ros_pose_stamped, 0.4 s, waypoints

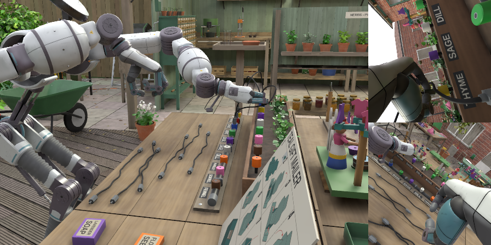R 652 -370 237, 0 -1 -100, 99 16 0, 9, tips 24 37 133, 26 80 135, 8 54 93. L 1033 -5 156, 80 54 -27, -59 79 -16, 0, tips 21 -46 131, 27 -72 136, 9 -56 78. Base. Camera 1034 -1514 499, -21 94 -28, 98 22 -1
right_pose: {position: {x: 0.6518, y: -0.3696, z: 0.2374}, orientation: {x: 0.646, y: 0.763, z: -0.001, w: 0.003}}
right_gripper: {position: 0.0091}
right_thumb: {thumb_x: 0.0243, thumb_y: 0.0374, thumb_z: 0.1329}
right_index: {index_x: 0.0263, index_y: 0.0797, index_z: 0.1351}
right_middle: {middle_x: 0.0082, middle_y: 0.0541, middle_z: 0.0932}
left_pose: {position: {x: 1.0325, y: -0.0051, z: 0.1559}, orientation: {x: -0.296, y: 0.739, z: 0.129, w: 0.591}}
left_gripper: {position: 0.0000}
left_thumb: {thumb_x: 0.0208, thumb_y: -0.0459, thumb_z: 0.1308}
left_index: {index_x: 0.0271, index_y: -0.0724, index_z: 0.1357}
left_middle: {middle_x: 0.0089, middle_y: -0.0558, middle_z: 0.0784}
base: {forward: 0.0000, left: 0.0000, turn_left: 0.000}

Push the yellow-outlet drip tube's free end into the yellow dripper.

right_pose: {position: {x: 0.6532, y: -0.3692, z: 0.2366}, orientation: {x: 0.646, y: 0.763, z: -0.002, w: 0.003}}
right_gripper: {position: 0.0090}
right_thumb: {thumb_x: 0.0243, thumb_y: 0.0375, thumb_z: 0.1329}
right_index: {index_x: 0.0263, index_y: 0.0795, index_z: 0.1351}
right_middle: {middle_x: 0.0080, middle_y: 0.0543, middle_z: 0.0934}
left_pose: {position: {x: 1.0334, y: -0.0019, z: 0.1454}, orientation: {x: -0.294, y: 0.741, z: 0.133, w: 0.589}}
left_thumb: {thumb_x: 0.0286, thumb_y: -0.0708, thumb_z: 0.1167}
left_index: {index_x: 0.0330, index_y: -0.0440, index_z: 0.1157}
base: {forward: -0.0001, left: 0.0001, turn_left: 0.000}
